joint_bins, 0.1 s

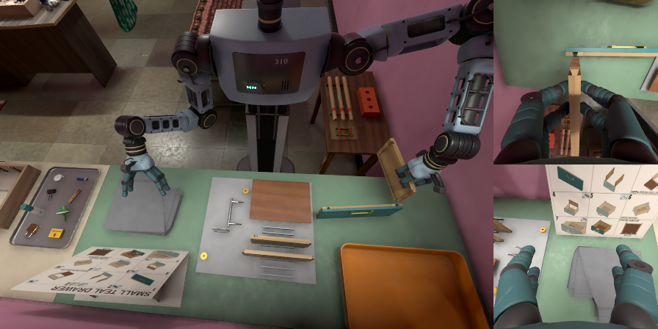R joints -5 2 40 133 31 -97 60, 411 -399 260, 64 5 -77, 9 -100 0, 112, tips 19 -66 131, 19 66 131, -19 66 131, -19 -66 131. L joints 21 112 -54 115 98 -54 104, 307 495 214, 0 0 -100, 11 -99 0, 7, tips 19 11 130, 19 -13 131, -19 -12 131, -19 11 130. Torso joints 820. Base. Camera 660 11 947, -47 -9 -88, -8 99 -6

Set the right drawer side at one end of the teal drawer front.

128 128 128 128 128 128 128 255 128 128 128 128 128 128 128 128 128 128 128 128 127 125 129 126 125 127 129 0 128 128 128 128 128 128 128 128 128 128 128 128 128 128 128 128
